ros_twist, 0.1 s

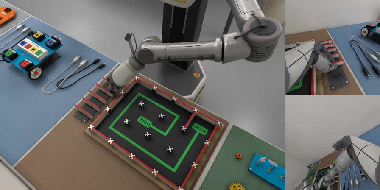R 597 -246 343, 15 97 -19, 98 -17 -10, 104, tips 9 -10 133, 25 112 135, 7 113 135, -11 113 131. L 628 61 30, -1 -52 -86, -100 2 0, 0, tips 17 -40 134, 17 -60 136, 7 -47 80, -11 -43 71. Base. Camera 996 495 739, -45 -34 -82, -58 82 -2

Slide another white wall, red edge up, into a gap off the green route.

right_twist: {linear: {x: 0.000, y: 0.000, z: 0.000}, angular: {x: 0.00, y: 0.00, z: 0.00}}
right_gripper: {position: 0.104}
right_thumb: {thumb_x: 0.000, thumb_y: 0.000, thumb_z: 0.000}
right_index: {index_x: 0.000, index_y: 0.000, index_z: 0.000}
right_middle: {middle_x: 0.000, middle_y: 0.000, middle_z: 0.000}
right_ring: {ring_x: 0.000, ring_y: 0.000, ring_z: 0.000}
left_twist: {linear: {x: 0.000, y: 0.000, z: 0.000}, angular: {x: 0.00, y: 0.00, z: 0.00}}
left_gripper: {position: 0.000}
left_thumb: {thumb_x: 0.006, thumb_y: -0.070, thumb_z: -0.033}
left_index: {index_x: 0.010, index_y: 0.065, index_z: -0.033}
left_middle: {middle_x: 0.000, middle_y: 0.000, middle_z: -0.011}
left_ring: {ring_x: 0.000, ring_y: 0.000, ring_z: 0.000}
cmd_vel: {linear: {x: 0.000, y: 0.000}, angular: {z: 0.00}}
